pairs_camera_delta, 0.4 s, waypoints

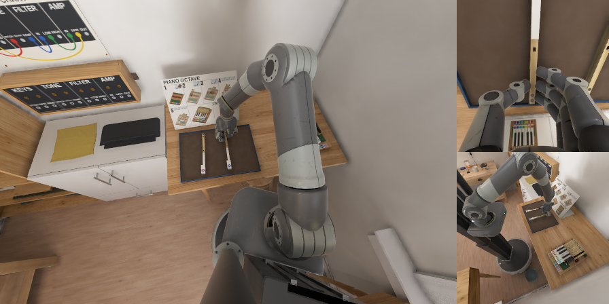R -16 -103 1023, -5 44 90, -99 7 -9, 7, tips 0 -16 175, 30 14 178, 0 14 178, -30 15 178. Base. Camera 918, 0 -44 -90

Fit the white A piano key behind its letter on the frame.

position x=+43 y=-41 z=-55 rotation rx=+0.0 ry=-0.1 rz=-0.3 grip=-7 thumb thumb_x=+0 thumb_y=+11 thumb_z=-5 index index_x=+0 index_y=-6 index_z=-3 middle middle_x=+0 middle_y=-7 middle_z=-3 ring ring_x=+0 ring_y=-6 ring_z=-2 | base forward=+0 left=+0 turn_left=+0.0
